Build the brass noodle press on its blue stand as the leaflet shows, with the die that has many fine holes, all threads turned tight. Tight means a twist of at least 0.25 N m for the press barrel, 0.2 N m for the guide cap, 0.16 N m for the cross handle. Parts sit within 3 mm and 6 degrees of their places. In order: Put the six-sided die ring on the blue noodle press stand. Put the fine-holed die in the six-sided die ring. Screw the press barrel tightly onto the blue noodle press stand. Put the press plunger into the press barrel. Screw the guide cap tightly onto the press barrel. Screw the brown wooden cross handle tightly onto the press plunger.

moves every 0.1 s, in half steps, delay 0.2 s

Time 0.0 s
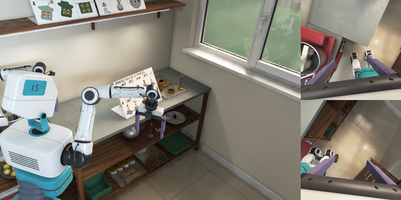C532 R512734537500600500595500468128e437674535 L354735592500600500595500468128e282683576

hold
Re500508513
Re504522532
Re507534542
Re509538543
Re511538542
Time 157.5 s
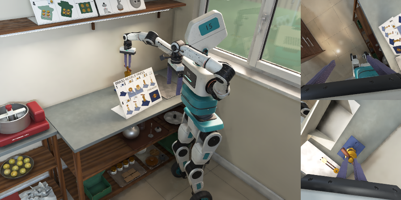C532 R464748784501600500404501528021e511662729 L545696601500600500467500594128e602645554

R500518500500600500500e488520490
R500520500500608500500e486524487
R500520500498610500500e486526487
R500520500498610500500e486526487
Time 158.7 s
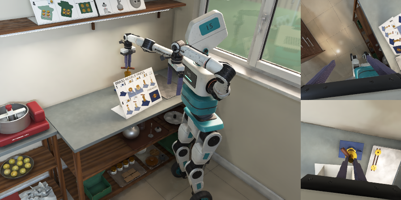C532 R464748784500600500580500560021e506673722 L546696600500600500467500594128e602645554

R500520502498612500500e493524495
R500520502498612500500e495520495
R500520502498610500500e495520495
R500520502498610500500e495522495
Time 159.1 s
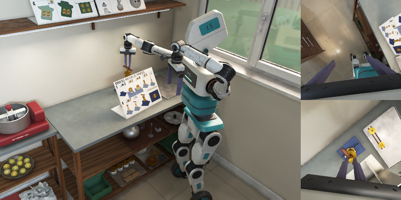C532 R464748783500600500598500481021e504677721 L546696600500600500467500594128e602644554

R500520502500610500500e493524495
R500520502500610500500e495518495
R502520502500612500500
R502520502498612500500
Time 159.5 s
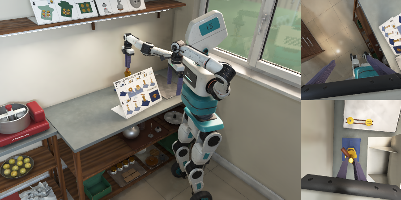C532 R463748783499600500552501415021e503680720 L546696600500600500467500594128e602645554

R500520502498606498500e496520499
R500520500498588498500e496516499
R502520500498568500500e496514499
R502520500498538500500e498510498
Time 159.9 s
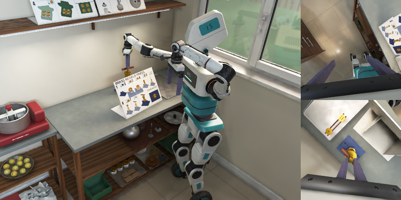C532 R463748784499600501473500404021e503682719 L546696600500600500467500594128e602645554

R500520500498514498500
hold
hold
R502510500
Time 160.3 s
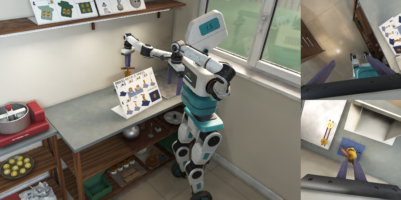C532 R464748784499600501444500417021e503683719 L546696600500600500467500594128e602645554

R502502500498500498512
R500500500
R500500500500500500500
R502500500
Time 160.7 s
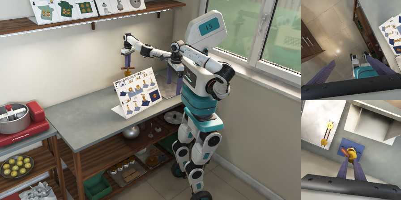C532 R463748784500600500444500417021e503683719 L545696601500600500467500594128e602645554

hold
R500496500
R500490500500496500500
R500490500500472500500
